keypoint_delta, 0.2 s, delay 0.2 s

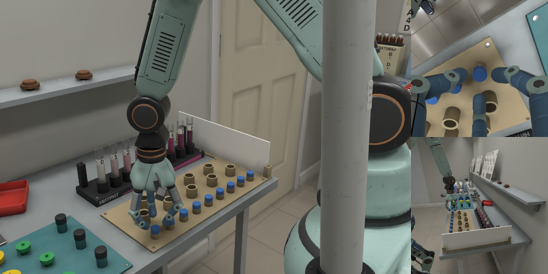R -106 497 693, 0 100 0, -98 0 22, 34, tips 0 -25 146, 22 12 146, -22 13 146. Base. Camera 546, 0 40 92, 100 -1 0

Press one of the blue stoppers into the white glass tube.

R500518499487500502513500496t500507500i494496500m506497500 B500500500
